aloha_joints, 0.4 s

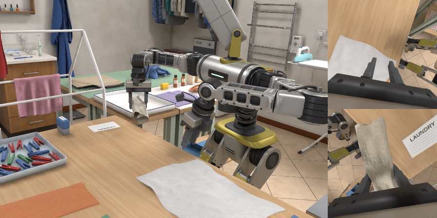R joints 83 79 -78 132 -88 95 -16, 317 -293 98, 0 0 -100, 93 -36 0, 57. L joints 100 64 -96 128 -81 71 -12, 359 164 114, 9 -32 -94, -97 -26 0, 34. Torso joints 333. Base. Camera 941 926 549, -50 -80 -32, -85 52 4
[1.746, 1.115, -1.676, 2.238, -1.416, 1.235, -0.201, 0.31, 1.451, 1.371, -1.362, 2.299, -1.531, 1.652, -0.279, 0.52, 0.333, 0.000, 0.000, 0.000]

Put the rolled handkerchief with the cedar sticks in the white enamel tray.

[1.756, 1.114, -1.669, 2.237, -1.403, 1.246, -0.200, 0.31, 1.484, 1.752, -1.392, 2.311, -1.497, 1.630, -0.415, 0.51, 0.328, 0.000, 0.000, 0.000]
